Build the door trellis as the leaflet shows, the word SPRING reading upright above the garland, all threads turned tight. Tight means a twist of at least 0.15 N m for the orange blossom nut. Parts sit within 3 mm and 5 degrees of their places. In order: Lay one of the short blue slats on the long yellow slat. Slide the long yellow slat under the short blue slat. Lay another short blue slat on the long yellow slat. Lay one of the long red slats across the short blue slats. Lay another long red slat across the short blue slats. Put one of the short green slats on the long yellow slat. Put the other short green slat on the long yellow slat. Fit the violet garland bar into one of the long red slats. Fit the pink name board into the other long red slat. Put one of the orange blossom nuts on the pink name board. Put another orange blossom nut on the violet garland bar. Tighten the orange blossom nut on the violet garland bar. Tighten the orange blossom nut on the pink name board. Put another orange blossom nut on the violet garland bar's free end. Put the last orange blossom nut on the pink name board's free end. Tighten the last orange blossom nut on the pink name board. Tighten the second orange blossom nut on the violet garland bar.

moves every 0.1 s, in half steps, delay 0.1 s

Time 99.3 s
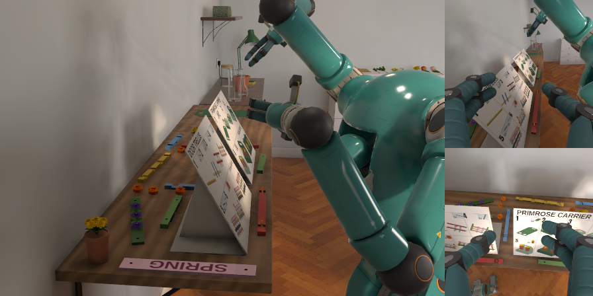C514 R523531663432573503500496600064t500459646i512540647m488540647e534487592 L526543515484508598597517515064t500541646i512460647m488460647e578599448

L502502523485504502500e485470484
L504506532479506503500e483458477
L506510534472506503500e477446476
L506514534468506506500e475438475
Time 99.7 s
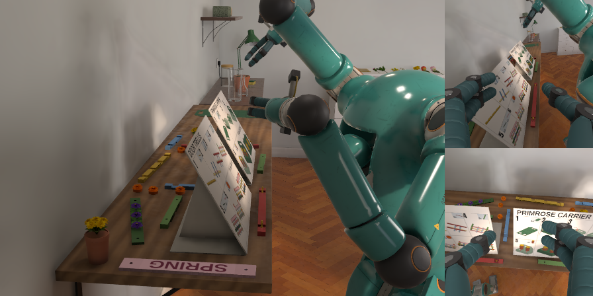C514 R523531663432573503500496600064t500459646i512540647m488540647e534487592 L527544520487519597598520509064t500541646i512460647m488460647e575592445

L506520532461506507500e476426473
L505524528457506506500e478416472
L504528517455504505500e482408473
L499534504451500506500e488402472
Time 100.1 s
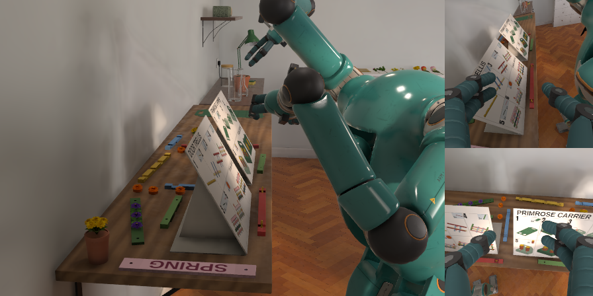C514 R523530663432573503500496600064t500459646i512540647m488540647e534487592 L528549527490545589597525498064t500541646i512460647m488460647e570577439

L497534489449496508500e497394472
L492532473449492508500e509390473
L490528456451488508500e520390476
L488522439451484508500e530392479
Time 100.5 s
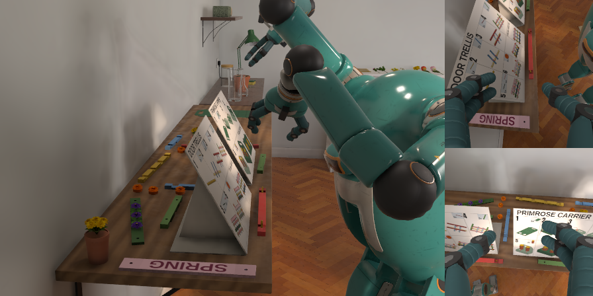C514 R523530663432573503500496600064t500459646i512540647m488540647e534487592 L527557524485574566596528490064t500541646i512460647m488460647e569554433

L486516422453480507500e540398481
L487506412455476507500e549404483
L492498401459474508500e559412486
L497490396465472508500e569422486
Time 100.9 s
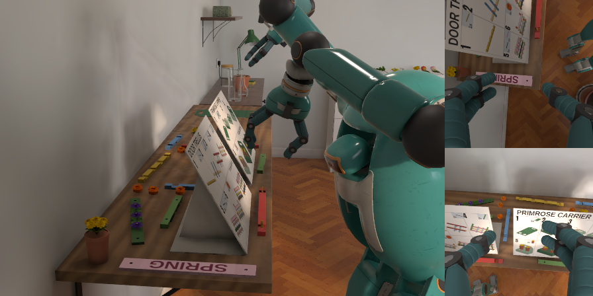C514 R523531663432573503500496600064t500459646i512540647m488540647e534487592 L524561507474591532595530494064t500541646i512460647m488460647e578532429

L504488394469470507500e573434489
L511482396474470506500e574444492
L517482397478470505500e572460491
Re502500499 L522482404484470506500e570476493
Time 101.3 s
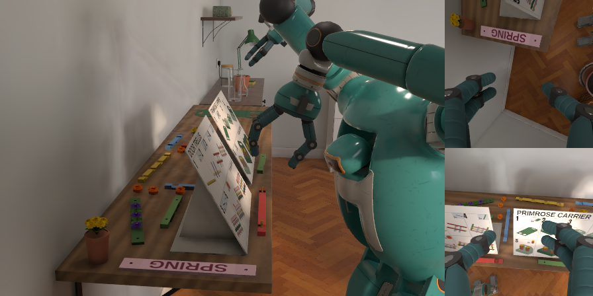C514 R523530663432573503500496600064t500459646i512540647m488540647e534487592 L525558483465593504593535507064t500541646i512460647m488460647e594517426

L525484416488472505500e567480496
L529492425491476502500e561492495
L528488435495478505500e556496497
L526494447497482503500e548500497
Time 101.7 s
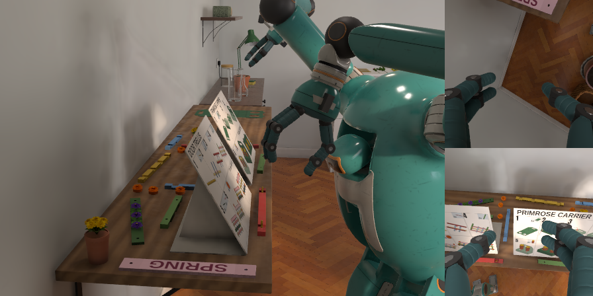C514 R523531663432573503500496600064t500459646i512540647m488540647e534487591 L530555464462592487589540523064t500541646i512460647m488460647e609513425

L523498456498484501500
L519502464500486502500
L514502475500490502500
L510500484500494500500
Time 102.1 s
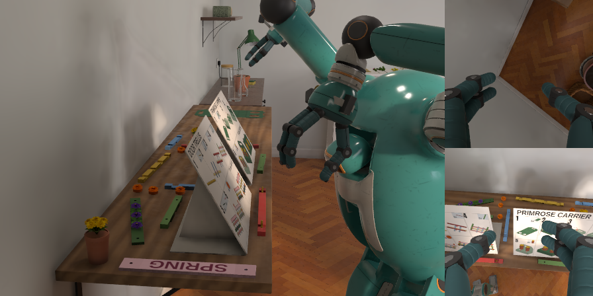C514 R523531663432573503500496600064t500459646i512540647m488540647e534487592 L535554453462591481585542533064t500541646i512460647m488460647e618514424

L506500491
hold
hold
hold
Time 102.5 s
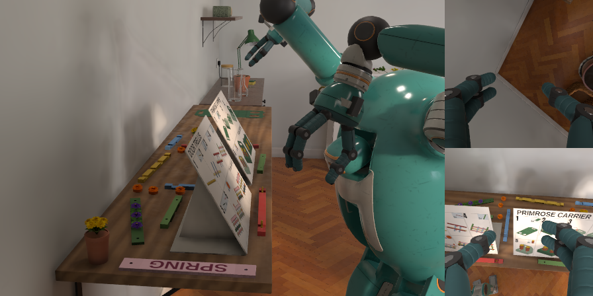C514 R523530663432573503500496600064t500459646i512540647m488540647e534487592 L537554451463591480584542535064t500541646i512460647m488460647e621515423

hold
R498502501502500499500
R495504503507498498500
R493504502511496499500e505500487
R491506504513496497500e514494477
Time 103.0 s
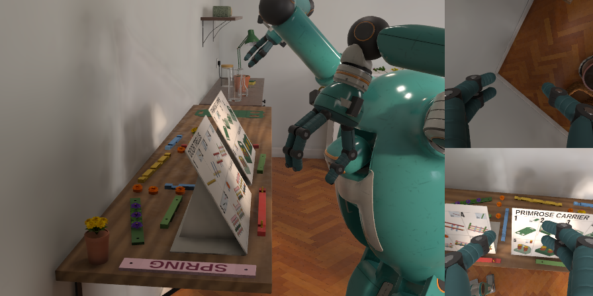C514 R522531663433574505499493600064t500459646i512540647m488540647e534488591 L537554451463591480584542535064t500541646i512460647m488460647e620515423

R488508505518494494500e517494473
R486508505522492493500e515498471
R484506506526492494500e522496468
R482508508529492493500e523498458
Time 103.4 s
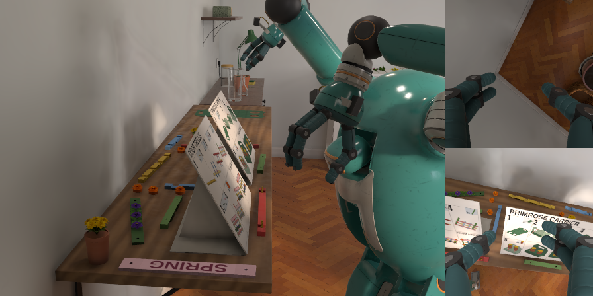C514 R520533665435575512493478597064t500459646i512540647m488540647e537487586 L537554451463591480584542535064t500541646i512460647m488460647e621515423

R480504507533492492500e529498458
R478498507537492491500e530502452
R478496505542490490500e532506446
R476490504546490489500e542504447
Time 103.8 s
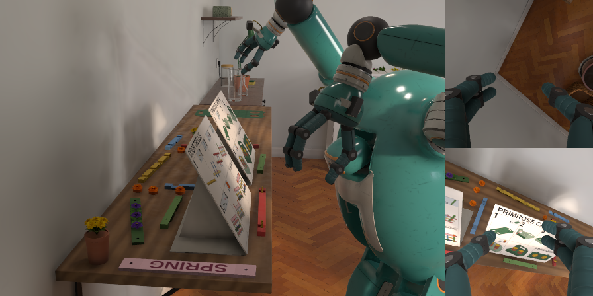C514 R515533667439574528484455588064t500459646i512540647m488540647e543487577 L537554451463591480584542535064t500541646i512460647m488460647e620516423

R475486502548490487500e544508445 Le501496502
R477476501552492488500e548510446
R480468497554494489500e551514445
R483462494556494489500e551518445
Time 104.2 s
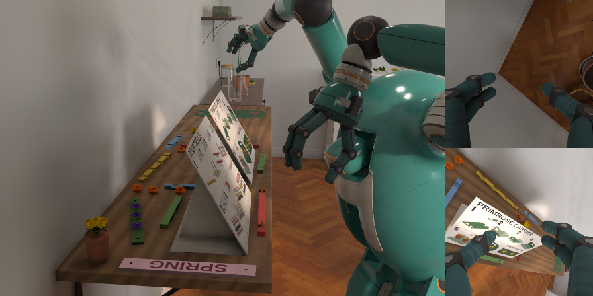C514 R510529667443565550473428563064t500459646i512540647m488540647e553488565 L537554451463591480584542535064t500541646i512460647m488460647e621515424

R485448494560496490500e552520447
R489434495564500493500e550522455
R497420497565504495500e547522458
R507408498563510497500e541520467
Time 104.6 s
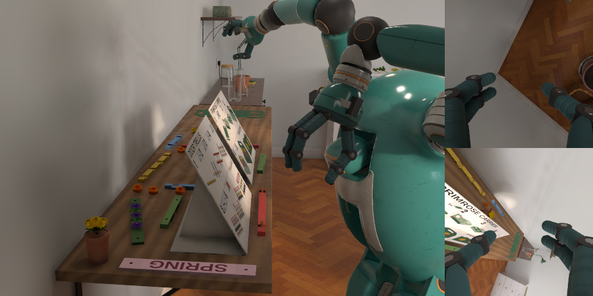C514 R507516667446540574466409524064t500459646i512540647m488540647e564492554 L537554451463591480584542535064t500541646i512460647m488460647e621515424

R517400496560516498500e536520472
R531394501557524502500e524516479
R551388517550534504500e512504493 Le500502500
R574394527540544506500e501496502
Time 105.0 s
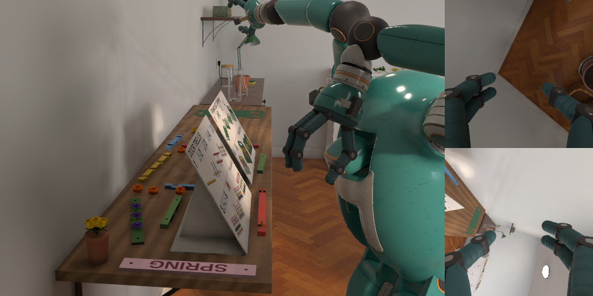C514 R513493668458504591465407487064t500459646i512540647m488540647e572496548 L537554451463591480584542535064t500541646i512460647m488460647e621515424

R589410524530552505500e495496505
R597434518518554502500e495496503
R598454510508554500500e493496504
R593476500496552499500e492496506
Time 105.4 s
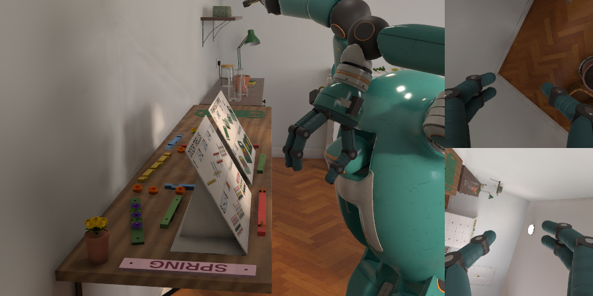C514 R533475673494485599461409484064t500459646i512540647m488540647e572494549 L537554451463591480584542535064t500541646i512460647m488460647e621515424

R586494494488548497500e495496505
R579508491482544498500e495496505
R567516488478538499500e493496504
R553522484476530498500e495496505
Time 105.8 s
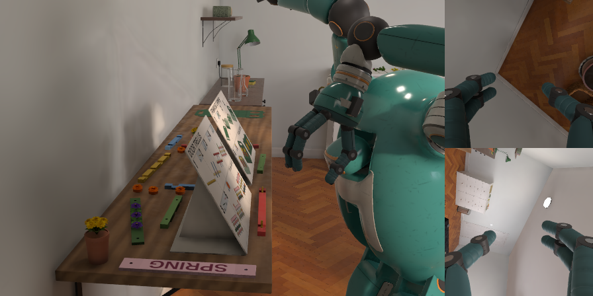C514 R552475671528495596457410507064t500459646i512540647m488540647e572493550 L537554451463591480584542535064t500541646i512460647m488460647e621515424

R546526482474526498500e497494505
R533528483476520498500e494496507
R527522484478516499500e497496505
R520520486480512499500e497498503
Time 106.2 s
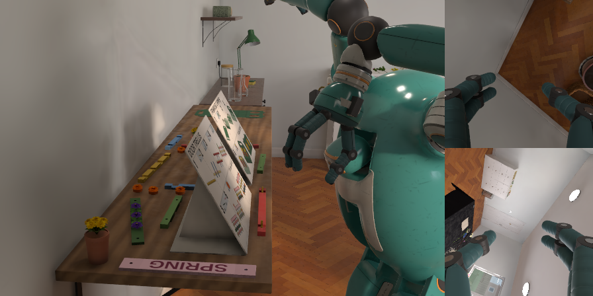C514 R561480667544511589459414531064t500459646i512540647m488540647e571492551 L537554451463591480584542535064t500541646i512460647m488460647e621515424

R515516489485508501500
R508510492490506500500
R505504497
hold
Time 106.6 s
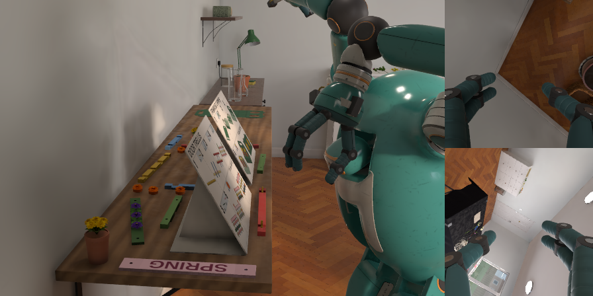C514 R564483665550520584461418542064t500459646i512540647m488540647e571492552 L537554451463591480584542535064t500541646i512460647m488460647e621515423

hold
hold
R504488491495506503500e486500505
R509472482490514506500e475498510
R511454472486524507500
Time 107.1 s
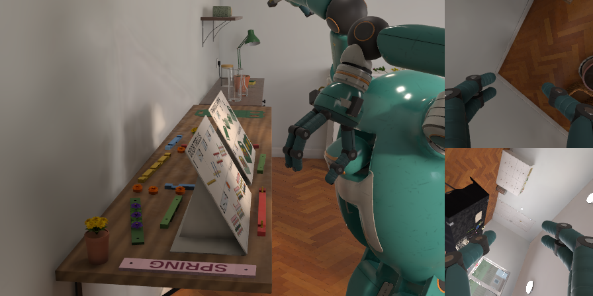C514 R565483664551522583463419544064t500459646i512540647m488540647e570492552 L537554451463591480584542535064t500541646i512460647m488460647e621515423

R515442463482532506500
R520436460482538506500
R523434458483542504500
R522432460485544501500
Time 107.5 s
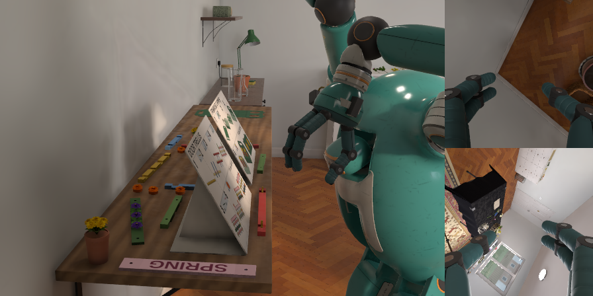C514 R568471656566534567478424561064t500459646i512540647m488540647e564486560 L537554451463591480584542535064t500541646i512460647m488460647e621515424

R520434460486544497500
R521438458489544493500e453486558
R522440454492544492500e454494554
R519452449498542493500e458500545
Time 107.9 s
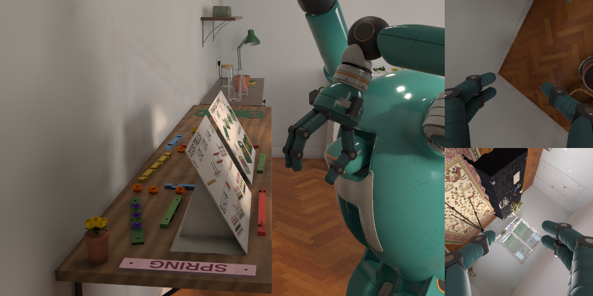C514 R573456646584539538499431572064t500459646i512540647m488540647e554481573 L537554451463591480584542535064t500541646i512460647m488460647e621515424

R518466445505542495500e457512533
R520482437513542499500e465516516
R521498433518540502500
R519516431523538506500e472528489
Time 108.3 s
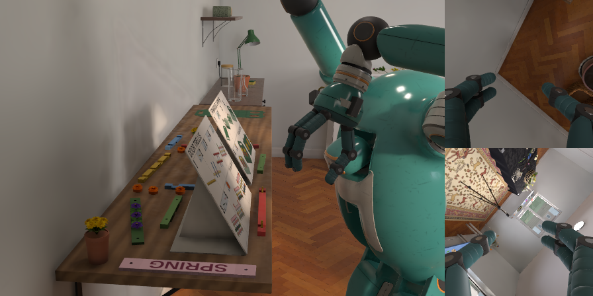C514 R578448634593536511520428567064t500459646i512540647m488540647e546482580 L537554451463591480584542535064t500541646i512460647m488460647e621515424

R516532428529538509500e465540483
R512546425532538512500e462548480
R512556425536538513500e459550482
R514566425537538515500e456556485
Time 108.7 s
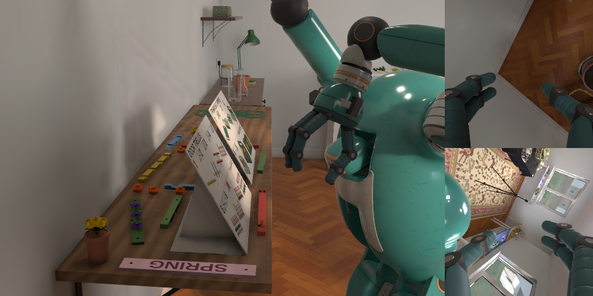C514 R582455617591541492541419542064t500459646i512540647m488540647e539490577 L537554451463591480584542535064t500541646i512460647m488460647e621515423

R512574427537536517500e457558489 Le500500500
R508580426537538517500e458560496
R512578427538540520500e464552503
R502582426539542516500e459560506
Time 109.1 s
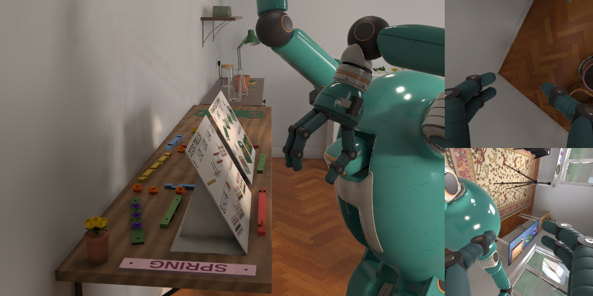C514 R585470600581556481558418504064t500459646i512540647m488540647e530502575 L537554451462591480583542535064t500541646i512460647m488460647e621515424

R495576427538544513500e462556513
R491572428538546512500e466548522
R487568429539548510500e466544529 L500498500
R480564431539548508500e467540535
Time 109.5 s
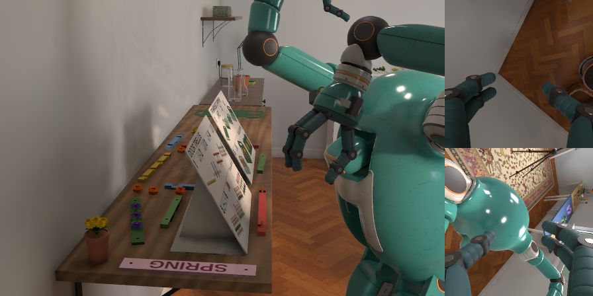C514 R584488584567571476559430460064t500459646i512540647m488540647e522515577 L537554451463591480584542535064t500541646i512460647m488460647e621515424

R471560433540548506500e467530551
R465556432542550506500e468516572
R461554435542550506500e475498583
R456550436542550504500e484486583
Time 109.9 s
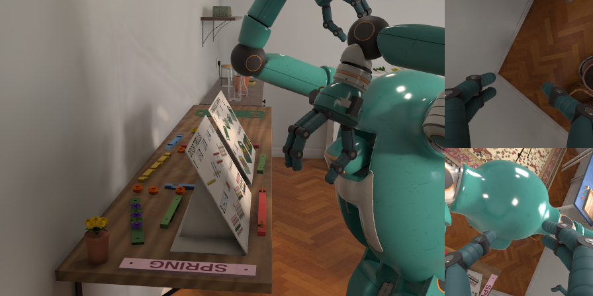C514 R578501569554581478540452422064t500459646i512540647m488540647e515521588 L537554451463591480584542535064t500541646i512460647m488460647e621515424

R449544438542552504500e496468575
R443542439542552506500e507454562
R441540440541552508500e518442546
R439538446539554510500e525438533
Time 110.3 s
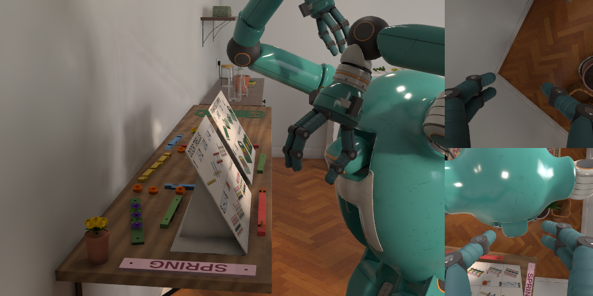C514 R567512555545589488507484402064t500459646i512540647m488540647e514515604 L537554451463591480584542535064t500541646i512460647m488460647e621515424

R433540453536556513500e526444519
R431544464530556520500e527448517
R428550476523558524500e518466519
R425552488516558529500e509484523
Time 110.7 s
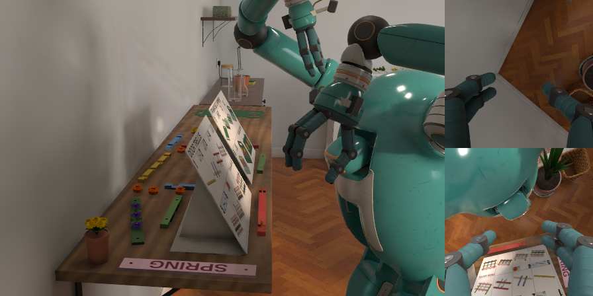C514 R552521545534594498466510406064t500459646i512540647m488540647e519503609 L537554451463591480584542535064t500541646i512460647m488460647e621514424

R424552500509556531500e505492530
R421556509500556533500e501500546
R421560520493554535500e500506558
R421562530487550536500e501512570
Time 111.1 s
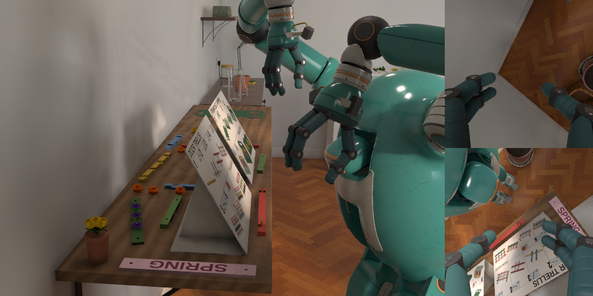C514 R535534544511599495428505431064t500459646i512540647m488540647e520502616 L537554451463591480584542535064t500541646i512460647m488460647e621515424

R421560538481548536500e504518583
R425560543477544535500
R432554543473538533500
R446542534478528523500e506536569
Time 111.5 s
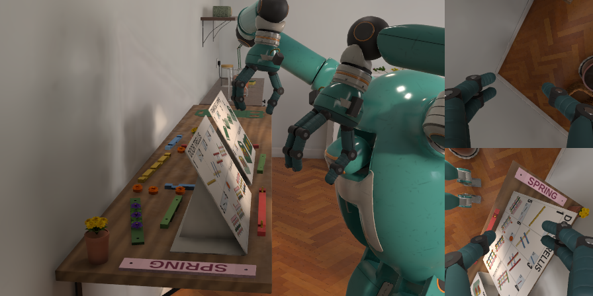C514 R517547552481597484410476463064t500459646i512540647m488540647e520506633 L537554451463591480584542535064t500541646i512460647m488460647e621515424

R466528522484518515500
R483514510492510508500
R495504503
hold
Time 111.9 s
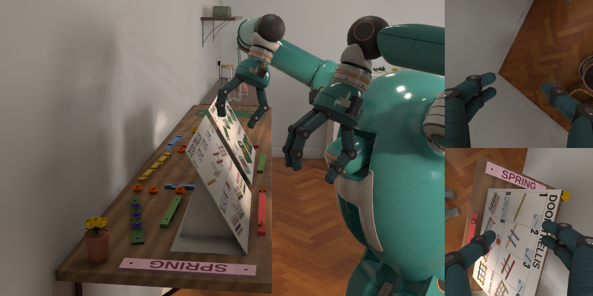C514 R508554557465591477410461482064t500459646i512540647m488540647e522511644 L537554451463591480584542535064t500541646i512460647m488460647e621515424

hold
Rt500504500i500496500m500496500
R500500500t500505500i500495500m500495500
Rt500505500i500495500m500495500
Rt500501500i500499500m500499500
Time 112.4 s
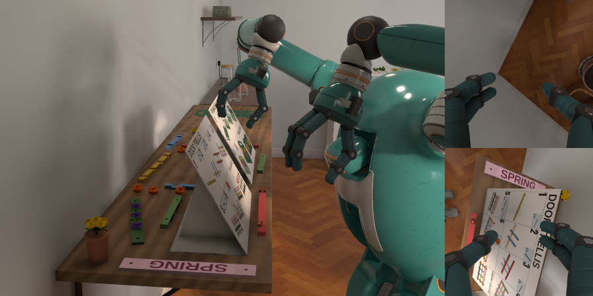C514 R508554557465591477410461482057t500462646i512536647m488536647e522511644 L537554451463591480584542535064t500541646i512460647m488460647e621515424

Rt500507498i500495499m500495499
Rt500503500i500497500m500497500
Rt500507499i500495499m500495499
Rt500500501i500500501m500500501
Rt500499500
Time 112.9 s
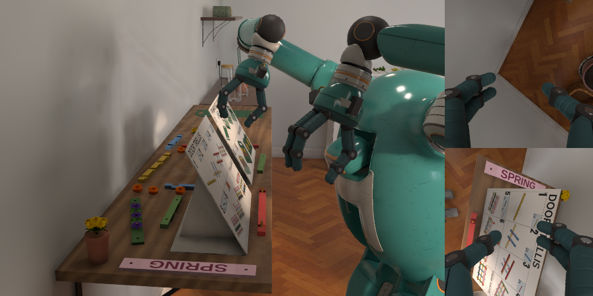C514 R508554557465591477410461482046t500469645i512532646m488532646e522511644 L537554451463591480584542535064t500541646i512460647m488460647e621515424

Ri500501500m500501500
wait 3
B500499500
B499497501
B499493502
B499490503
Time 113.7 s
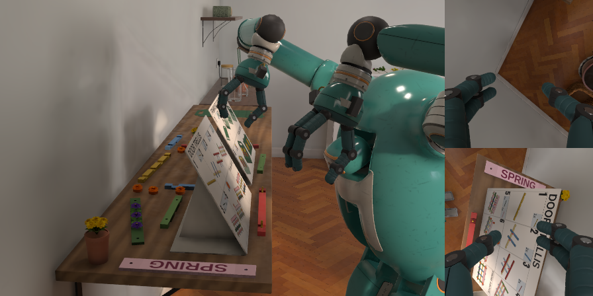C514 R508554558465591477410461482049t500467645i512532646m488532646e522511644 L537554452463591480584542536064t500541646i512460647m488460647e621515424

B498486504
B497483505
B497480506
B496477507
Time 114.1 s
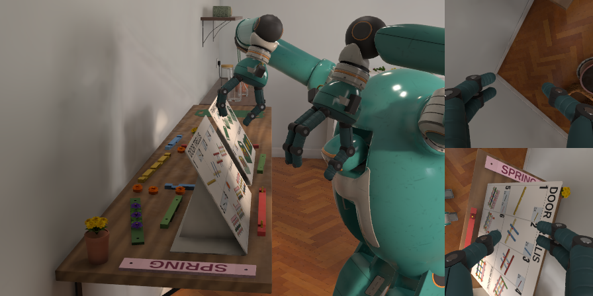C514 R507554563465591476410461480049t500467645i512532646m488532646e520511649 L538554457463591480583542537064t500541646i512460647m488460647e622515430

B496474507
B495471508
B495469509
B495468509
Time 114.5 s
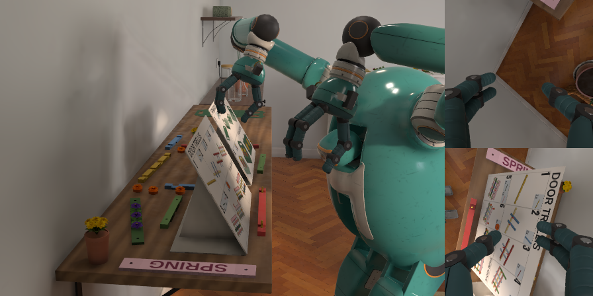C514 R506554572466591476411461478049t500467645i512532646m488532646e517511658 L539554468464591479582542539064t500541646i512460647m488460647e624515442

B495466510
B495464510
B494463511
B494462511
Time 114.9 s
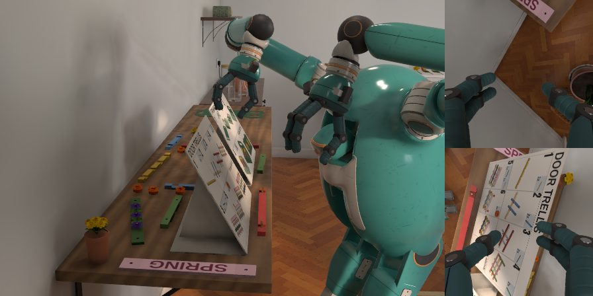C514 R504554585467591475411461476049t500467645i512532646m488532646e512511670 L540554481464591478581542541064t500541646i512460647m488460647e626515457

B494461511
B494462511
B494462511
B494462511
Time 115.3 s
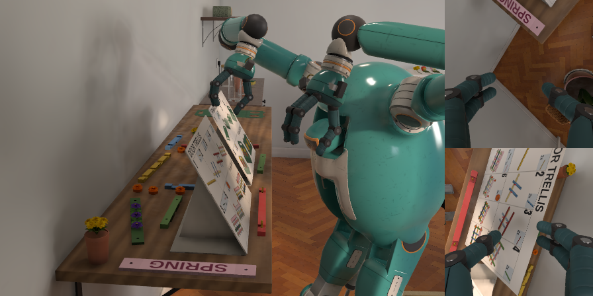C514 R502554598468591473412461473049t500467645i512532646m488532646e507511684 L541554496465591477579542544064t500541646i512460647m488460647e628515475

B494462511
B495464510
B495466509
B495468509
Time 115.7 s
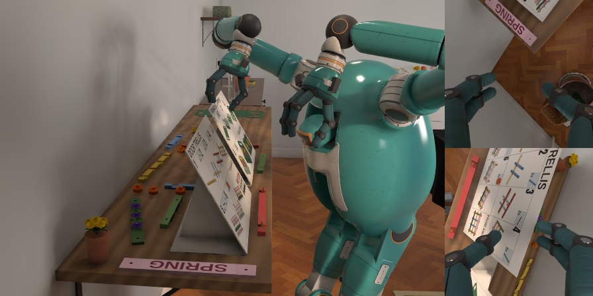C514 R499554611468591472413461470049t500467645i512532646m488532646e501511697 L542554510466591475578542546064t500541646i512460647m488460647e629515492

B495470509
B495472508
B496474507
B497477507
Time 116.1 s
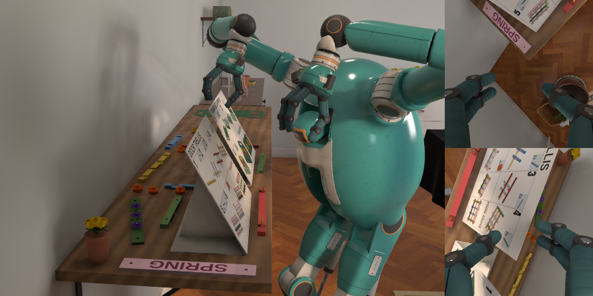C514 R496554621469591472414461468049t500467645i512532646m488532646e497511707 L542554521466591475577542548064t500541646i512460647m488460647e629515506

B497480506
B497483505
B498487504
B498490503
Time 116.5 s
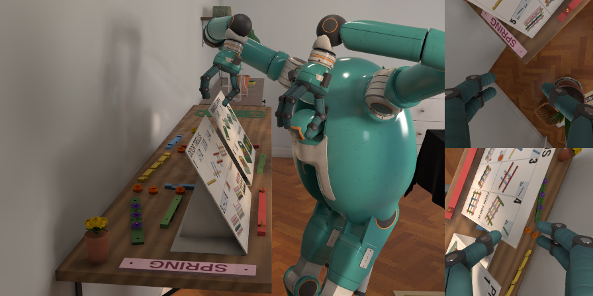C514 R494554628470591471415461466049t500467645i512532646m488532646e493511715 L542554528467591474576542550064t500541646i512460647m488460647e629515515

B499493502
hold
hold
hold
